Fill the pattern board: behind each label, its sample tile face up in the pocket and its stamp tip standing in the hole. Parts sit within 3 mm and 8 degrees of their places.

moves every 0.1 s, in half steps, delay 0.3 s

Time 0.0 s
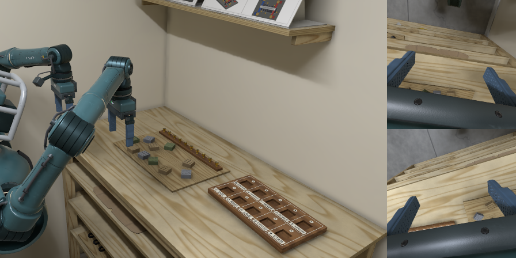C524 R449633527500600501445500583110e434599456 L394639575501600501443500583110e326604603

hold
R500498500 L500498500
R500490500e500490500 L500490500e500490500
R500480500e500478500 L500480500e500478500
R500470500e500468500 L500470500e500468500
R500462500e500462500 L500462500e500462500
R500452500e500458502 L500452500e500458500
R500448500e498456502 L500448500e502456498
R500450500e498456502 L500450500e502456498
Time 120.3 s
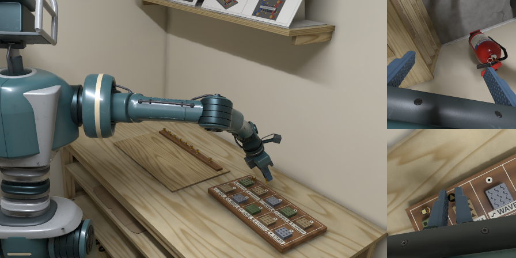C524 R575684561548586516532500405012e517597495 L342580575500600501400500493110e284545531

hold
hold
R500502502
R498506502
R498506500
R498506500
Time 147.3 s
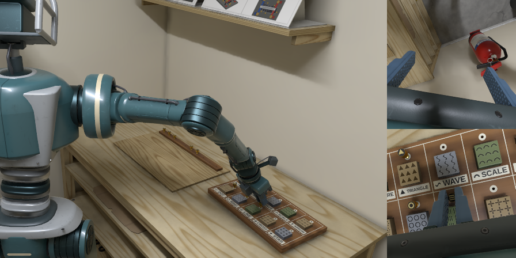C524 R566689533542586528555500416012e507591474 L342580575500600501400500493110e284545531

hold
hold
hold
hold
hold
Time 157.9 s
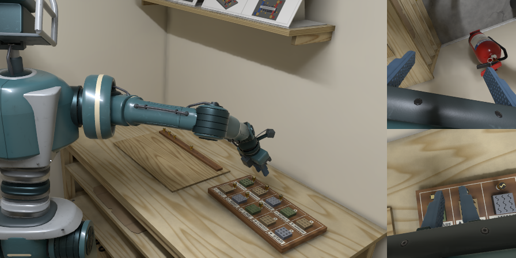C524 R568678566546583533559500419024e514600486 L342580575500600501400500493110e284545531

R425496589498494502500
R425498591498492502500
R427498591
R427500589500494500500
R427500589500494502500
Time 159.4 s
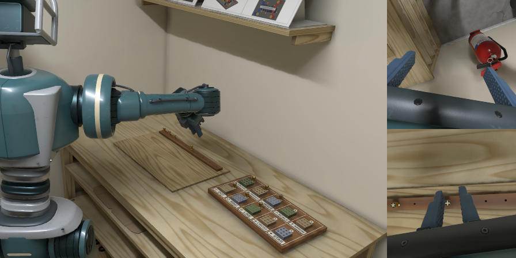C524 R510677637536585537572500430024e512608548 L342580575500600501400500493110e284545531

R427512589500494500500
R429514585500494500500
R431516581500494502500
R443518571500494500500
R455518557500496500500
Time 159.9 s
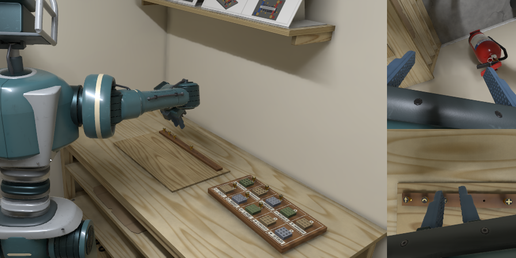C524 R491680661534586538575500434024e495612571 L342580575500600501400500493110e284545531

R470518540
R482518524500498500500
R492514512
hold
hold
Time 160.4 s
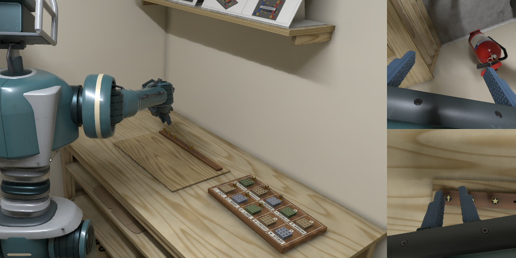C524 R476684677531587539578500437024e474618584 L342580576500600501400500493110e284545531

hold
R498510498
R496522496
R496526496
R500520498
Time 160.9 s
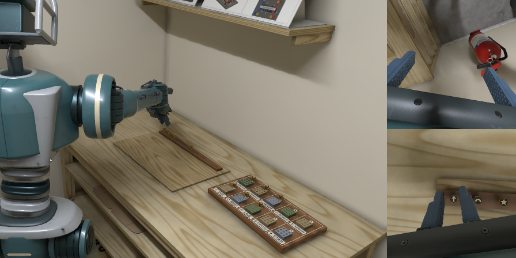C524 R475686679531587539578500438024e470619586 L342580575500600501400500493110e284545531

R500512500
R500508500500500500483
R500504500
R500504500
hold
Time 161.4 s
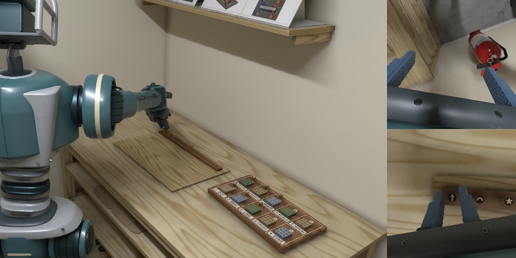C524 R475691678531587539578500438024e469622585 L342580575500600501400500493110e284545531

R500502500
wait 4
R500488500
R502470498
R506450494
R512440486e544458489
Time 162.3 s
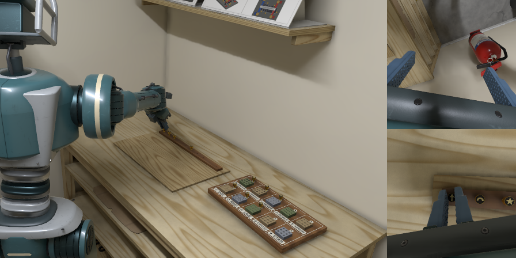C524 R475691678531587539578500438012e469622586 L342580575500600501400500493110e284545531

R532444462
R553454437
R567466419
R569472413
R569478413
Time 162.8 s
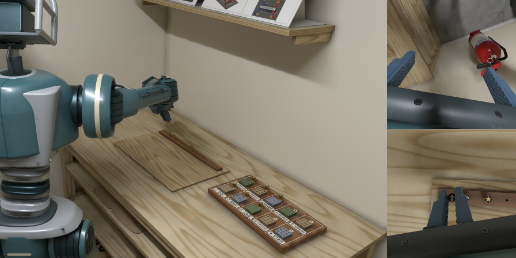C524 R479679673532586539578500438012e479614582 L342580576500600501400500493110e284545531

R571482411500502500500
R573486411
R573488411
R573490413498502500500
R573490411
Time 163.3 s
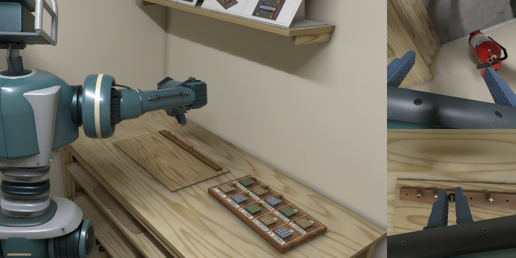C524 R497672650532586540578500437012e504608562 L342580576500600501400500493110e284545531

R571492411
R571494413
R571494413
R571496411
R571498411500502500500
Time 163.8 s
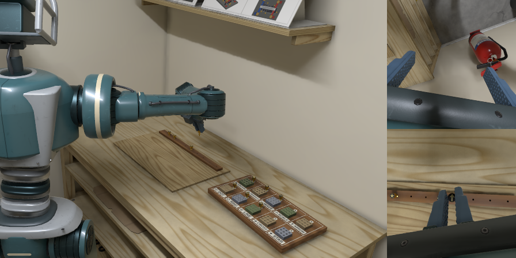C524 R516670627532586539577500437012e517606537 L342580575500600501400500493110e284545531

R571498413e501498406 Le500500500
R571498413e495502410
R571500413
R571500413
R571500413500502500500
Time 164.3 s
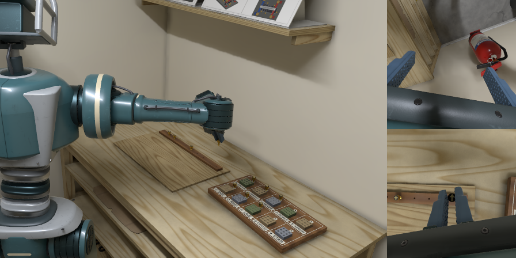C524 R534669604532586539577500436012e520604512 L342580575500600501400500493110e284545531

R571502413e481496430
R573504413e479500436
R573504411e479502444
R571506411498502500500e479502450
R571506413
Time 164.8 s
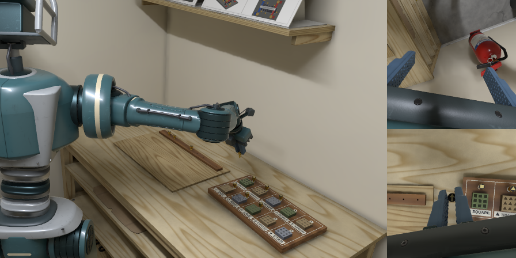C524 R553669581532586538576500436012e516603491 L342580575500600501400500493110e284545531

R571508413
R571510413
R571512413e484522474
R573512413
R573514413500502500500
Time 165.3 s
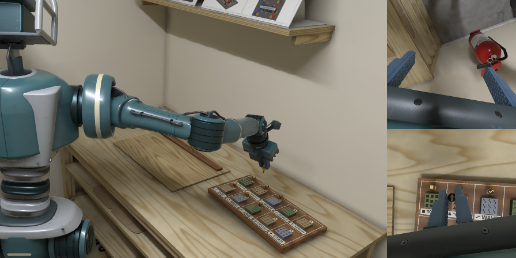C524 R572671558533587538576500435012e511604479 L342580575500600501400500493110e284545531

R571518413
R569522415
R567526419
R563530425
R553536437500502498500
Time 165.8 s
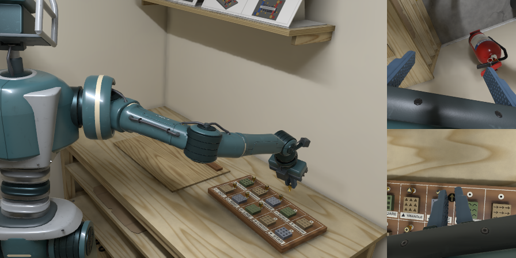C524 R590675535533587538575500434012e509610476 L342580575500600501400500493110e284546531

R541538450
R526534470
R514528484
R506518494
hold
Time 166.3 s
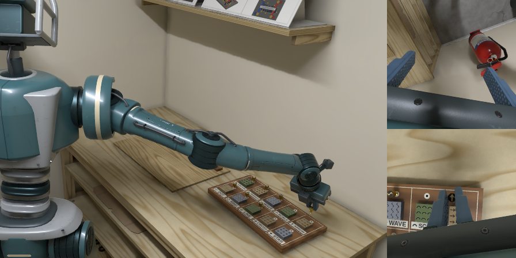C524 R604683518533586538575500434012e512619485 L342580575500600501400500493110e284546531

hold
hold
R496502498
R494504496
R496504496
R500504500
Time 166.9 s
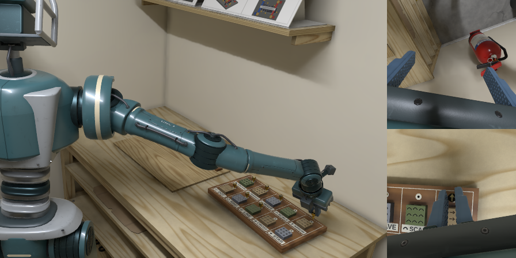C524 R605686517534586538575500434012e513622489 L342580575500600501400500493110e284546531

R500506502
R500506502
R500506500
R500506500
R500504500
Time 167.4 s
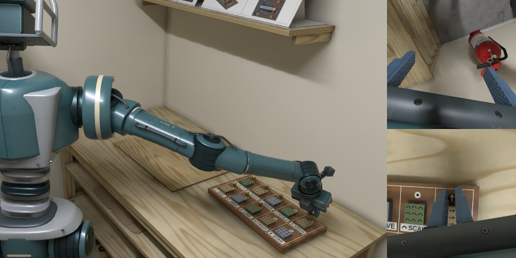C524 R604688517533586538575500434012e513622488 L342580575500600501400500493110e284546531

hold
hold
hold
R500502500
R500504500
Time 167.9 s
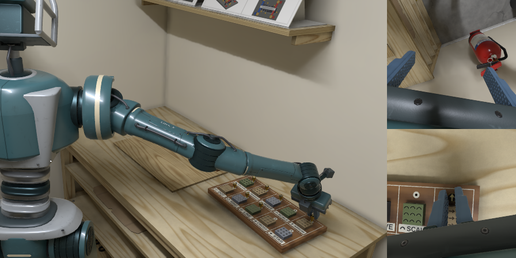C524 R604689516534586537575500434012e513623489 L342580575500600501400500493110e284546531

R500506500
R500504500500500500512
hold
hold
hold
hold
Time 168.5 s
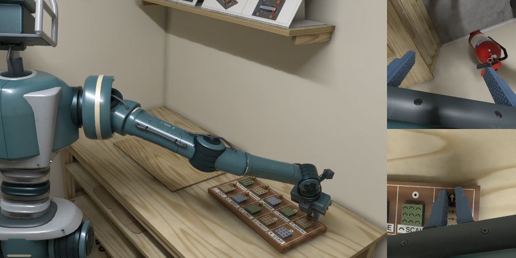C524 R604690517534586538575500434018e513624489 L342580575500600501400500493110e284546531

hold
R500486500
R498472504
R484464518500496500500e490482468
R470462536498494502500
R453466555498492502500
R439474573498490502500
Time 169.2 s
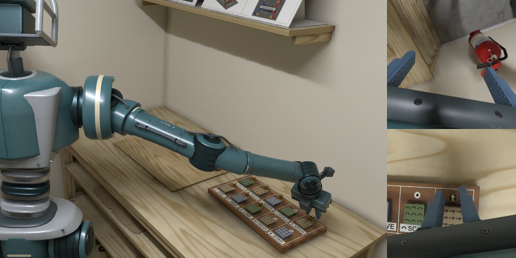C524 R604687517534586538575500434024e513622487 L342580576500600501400500493110e284546531

R431482583500488502500
R429484587500488502500
R427488587500488502500e496478490
R427492587498488502500e504482502
R429494587498488502500e508486512
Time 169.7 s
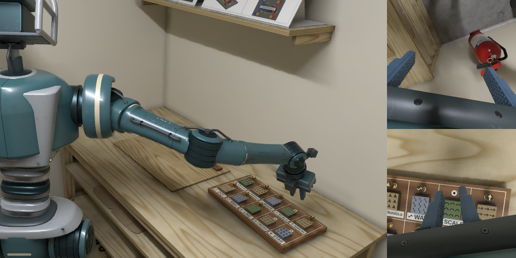C524 R592679532530587539580500440024e510614478 L342580575500600501400500493110e284545531

R427496589498486502500
R427496589500486502500
R427500587498488502500
R429498589498488502500e520492540
R429500589498488500500e517500542
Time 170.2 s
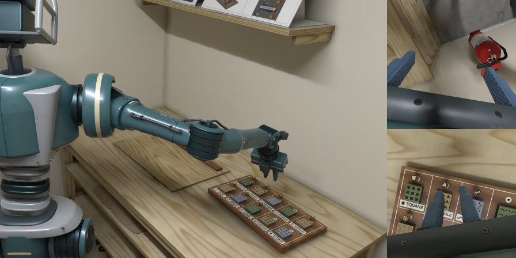C524 R573677555524588540586500448024e511609479 L342580575500600501400500493110e283544531

R429500587498488500500
R427500589498488502500
R427504587498486502500
R429504587498488502500
R429504587498488500500
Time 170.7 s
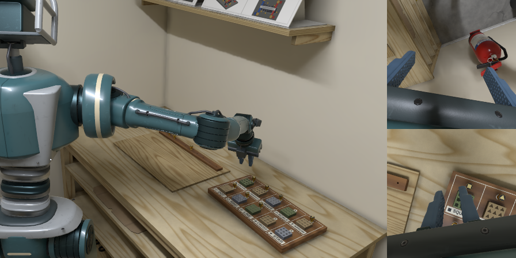C524 R554677578520589541591499458024e515606489 L342580575500600501400500493110e284545531

R429506587498488500500
R429508587498488502500
R429508587498488502500
R429510587498488500500
R431512587500488500500
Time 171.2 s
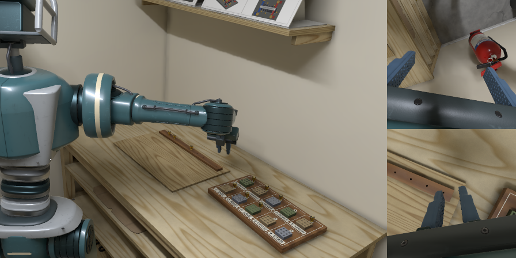C524 R535678601514590541595499468024e520605508 L342580575500600501400500493110e283545531

R433514583500488500500
R437514577498488500500
R445516565498490500500
R455518553500492500500
R470518538500496500500
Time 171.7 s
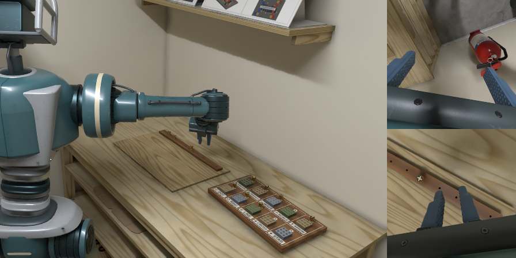C524 R517681624509591541598500479024e518606531 L342580576500600501400500493110e283545531

R482518524500496500500
R492512512e494496518
R498504502
hold
hold
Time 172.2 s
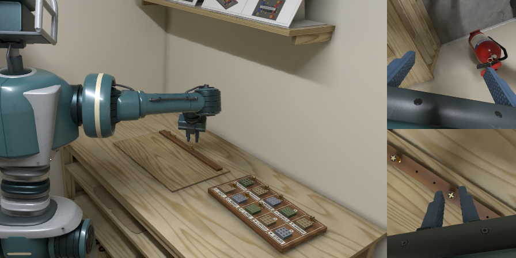C524 R507685637506591540599500485024e513608545 L342580576500600501400500493110e283545531

R500512498
R498524498
R498526498
R500520498
R502514498
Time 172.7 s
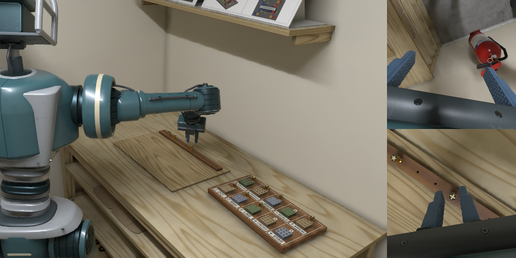C524 R506687637506591540599500486024e513607546 L342580575500600501400500493110e284545531

R500508500500500500483
hold
R500502500
R500502500
hold
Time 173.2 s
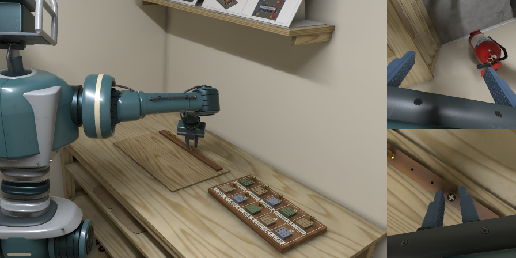C524 R506691637506591540599500486019e513608547 L342580575500600501400500493110e284545531

hold
R500488500
R502472496
R514462478
R527462456500502500500
R541470430
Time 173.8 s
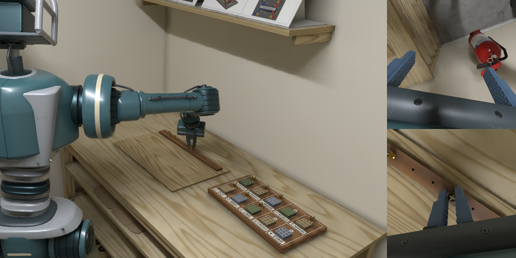C524 R506690637506591540599500486012e513608547 L342580576500600501400500493110e284545531

R551476415
R557482405
R557486403500502502500
R557490401
R557492401e497500398
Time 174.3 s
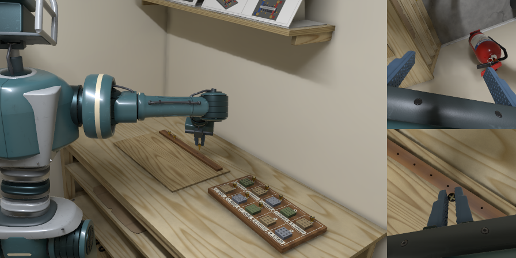C524 R516682621507591540599499485012e518606531 L342580576500600501400500493110e284545531

R559494401e491502400
R559496401500502500500e485504404
R559496399e481500412
R559498399e477500418
R559498401498502500500e475500426
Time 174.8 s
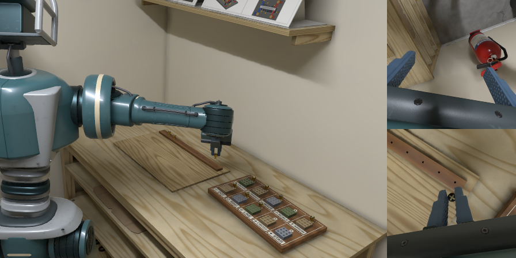C524 R531679595507591540599500484012e519606504 L342580575500600501400500493110e284545531

R559500401e473502432
R559500401500502500500e471508438
R559502401e471510444
R559504401500502500500e471510450
R561506399e474514460
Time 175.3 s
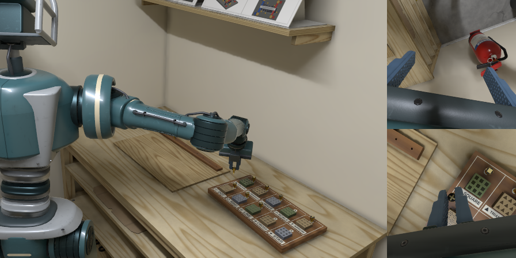C524 R546679568507591540598500482012e513606483 L342580576500600501400500493110e284545531

R561506401e476514466
R559510401e482516476
R557512403498502500500e484520482
R553514411
R547518421
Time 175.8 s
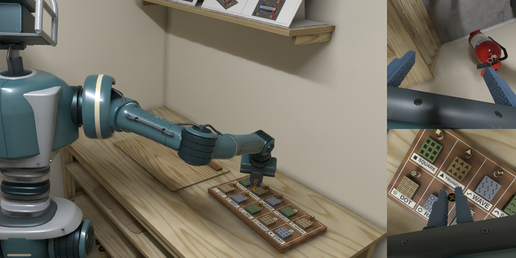C524 R562680542507591540598500481012e506609470 L342580575500600501400500493110e284545531

R539520436
R527520458500502498500
R516520474
R508514488
hold
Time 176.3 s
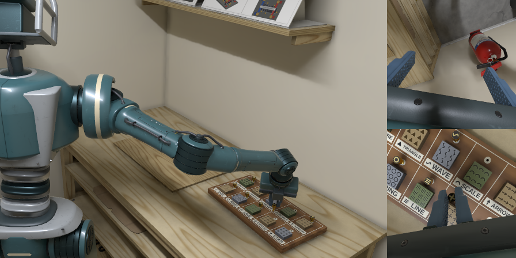C524 R574685521508591540598500480012e504614468 L342580575500600501400500493110e284545531

hold
hold
R498500498
R496502498
R496504498
R498506500
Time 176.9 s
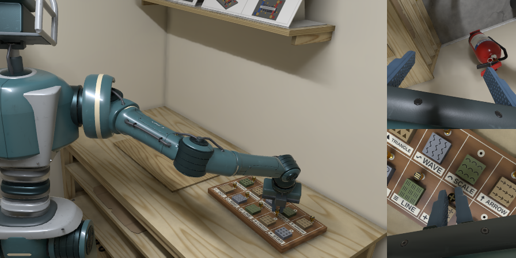C524 R575687519509591540598500480012e504616469 L342580575500600501400500493110e284545531

R500506500
R502506500
R500506500
R500506502
R500504500
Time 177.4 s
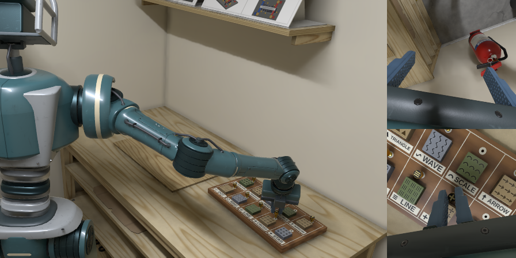C524 R575688519509591540598500480012e503617469 L342580575500600501400500493110e284545531

hold
hold
R500502500
R500504500
R500506500
R500506500500500500511
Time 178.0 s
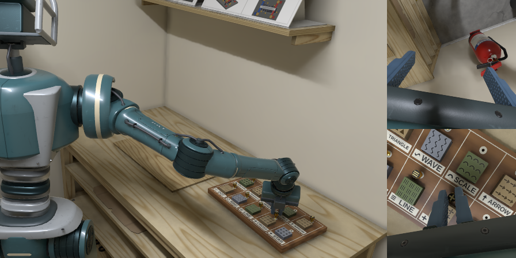C524 R575689519509591540598500480012e504617469 L342580575500600501400500493110e284545531

hold
hold
hold
hold
hold
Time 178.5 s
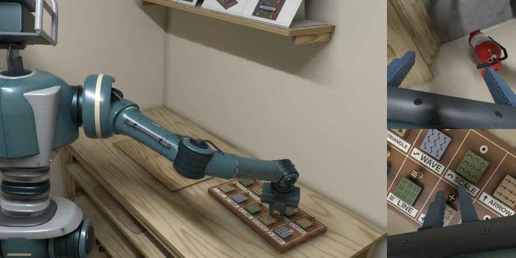C524 R575690519509591540598499479023e504618469 L342580575500600501400500493110e284545531

R500486500
R498470504
R488462520
R476460540e496480490
R461466562502502500500
R451472577502504500503
R443480589502504500500
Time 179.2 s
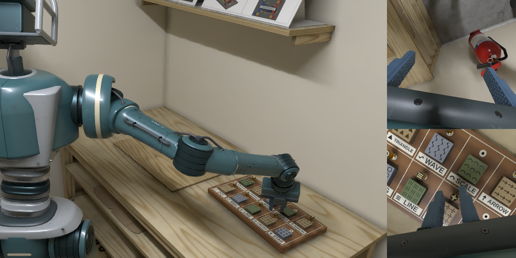C524 R574685520509591540598499480023e503615468 L342580575500600501400500493110e284545531

R441484595502504500500e508478508
R439486597e514482516
R441488597504504500500e520480526
R441492595e524482534
R439494595502504500500e528486540
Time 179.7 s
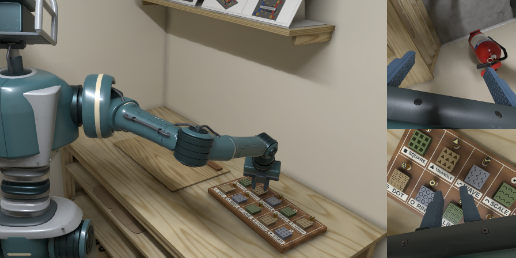C524 R561679540510591540597499477026e504608468 L342580576500600501400500493110e284545531

R439496595502504500500e529492548
R441496597502504500500e529494552
R441496597502504500500
R441498595502504500500
R441498595502504500500
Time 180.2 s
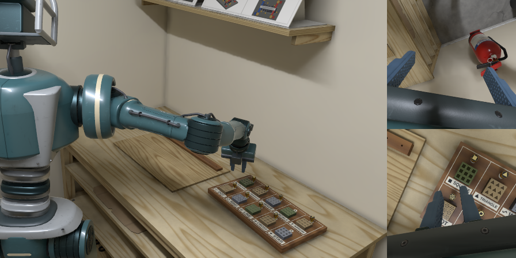C524 R546676566512590542596499474026e510604477 L342580575500600501400500493110e284545531

R441500595502504500500
R441502595502504500500
R441502595504504500500
R441502595
R441502595502504498500
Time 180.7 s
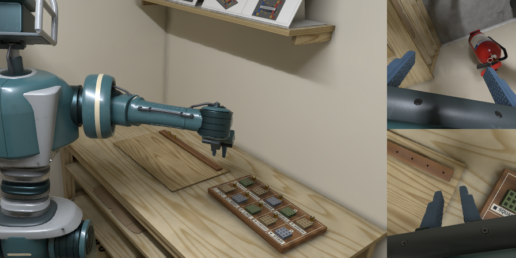C524 R530676591514589543595500470026e518603496 L342580575500600501400500493110e284545531

R441504595502504498500
R441504595502504500500
R441504595502504500500
R441506595502504498500e475504606
R441508595502504498500e467498606
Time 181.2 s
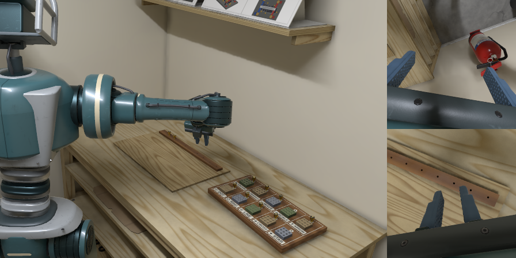C524 R515677616516588544594500467026e520605521 L342580575500600501400500493110e284545531

R443508595e459500600
R441510595502504500500
R441512595502504500500
R443514591504504498500
R447516585
